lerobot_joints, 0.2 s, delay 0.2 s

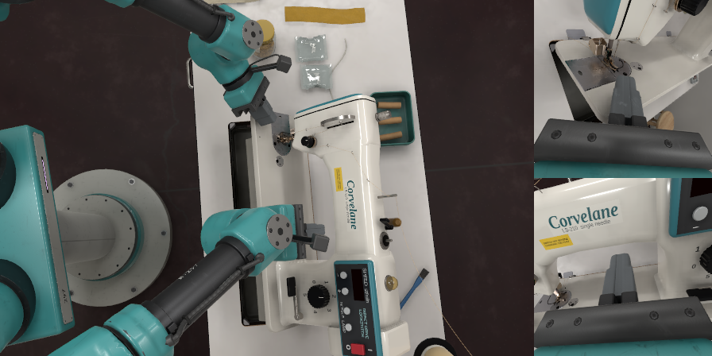R joints -13 38 95 88 -29 92, 720 -136 991, 74 -11 -66, -15 -99 -1, 0. L joints 0 45 93 60 31 106, 686 117 896, 39 -70 -60, -46 -71 53, 0. Camera 629 -118 1834, 3 11 -99, 98 -22 1
{"right_j1.pos": -12.9, "right_j2.pos": 38.3, "right_j3.pos": 94.6, "right_j4.pos": 87.9, "right_j5.pos": -29.3, "right_j6.pos": 91.7, "right_grip.pos": 0, "left_j1.pos": 0.1, "left_j2.pos": 45.0, "left_j3.pos": 92.8, "left_j4.pos": 60.1, "left_j5.pos": 31.2, "left_j6.pos": 105.8, "left_grip.pos": 0}

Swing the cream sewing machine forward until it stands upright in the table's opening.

{"right_j1.pos": -10.9, "right_j2.pos": 40.2, "right_j3.pos": 87.7, "right_j4.pos": 95.4, "right_j5.pos": -27.6, "right_j6.pos": 80.6, "right_grip.pos": 0, "left_j1.pos": 0.5, "left_j2.pos": 44.6, "left_j3.pos": 94.6, "left_j4.pos": 60.4, "left_j5.pos": 31.1, "left_j6.pos": 105.8, "left_grip.pos": 0}
